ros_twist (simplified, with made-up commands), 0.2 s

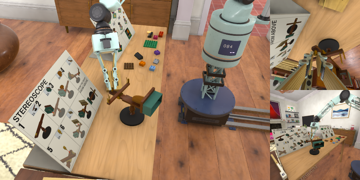R 780 -686 149, 59 26 -77, -41 91 -1, 11. Camera 1550 -472 822, -74 -10 -66, -15 99 2

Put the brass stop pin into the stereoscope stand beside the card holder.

twist: {linear: {x: -0.001, y: 0.000, z: -0.020}, angular: {x: 0.00, y: 0.00, z: 0.00}}
gripper: {position: 0.000}
